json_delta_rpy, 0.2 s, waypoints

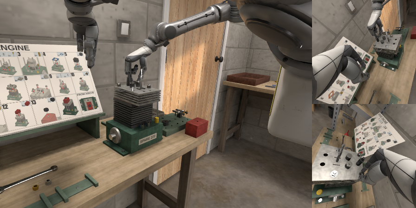R 697 -71 257, 0 0 -100, 49 87 0, 2, tips 16 37 134, 17 65 137, 7 47 80, -11 43 72. L 595 194 352, 0 0 -100, -81 58 0, 11, tips 15 -31 134, 16 -71 136, 7 -47 80, -11 -44 71. Base. Camera 42 512 422, 64 -71 -29, -73 -68 6

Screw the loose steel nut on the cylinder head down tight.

{"right": {"position": {"x": -0.5, "y": 0.2, "z": 0.4}, "rotation": {"roll": 0.0, "pitch": 0.1, "yaw": 0.1}, "grip": 0.00, "thumb": {"thumb_x": 0.0, "thumb_y": 2.5, "thumb_z": -0.5}, "index": {"index_x": 0.5, "index_y": -6.0, "index_z": -1.7}, "middle": {"middle_x": -0.5, "middle_y": 0.2, "middle_z": 0.3}, "ring": {"ring_x": 0.0, "ring_y": 0.0, "ring_z": 0.1}}, "left": {"position": {"x": -0.3, "y": 0.5, "z": 0.2}, "grip": 0.10, "thumb": {"thumb_x": -0.2, "thumb_y": 0.0, "thumb_z": 0.0}, "index": {"index_x": -0.3, "index_y": -0.6, "index_z": -0.1}, "middle": {"middle_x": -0.2, "middle_y": 0.0, "middle_z": -0.3}, "ring": {"ring_x": -0.2, "ring_y": -0.1, "ring_z": -0.2}}}
